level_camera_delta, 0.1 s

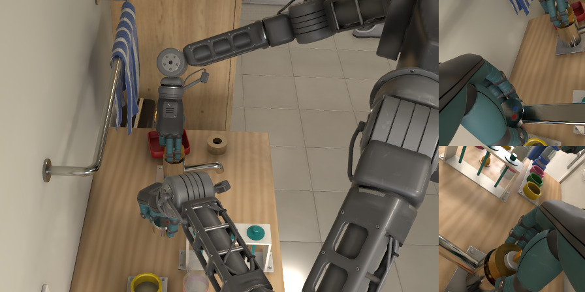R -58 1040 1092, 0 100 1, -3 1 -100, 43, tips 15 17 124, 23 74 125, 6 75 125, -10 42 56. L -66 949 774, 0 100 0, 62 0 -78, 36, tips 15 -20 124, 23 -71 125, 6 -71 125, -10 -43 56. Base. Camera 1155, 4 68 73, 100 -5 0

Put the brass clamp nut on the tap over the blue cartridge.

R500502502500500500485t502526493i499486497m500486496r500500500 L500500500500500500485t502466489i498519494m500516494r500501500 B500500500
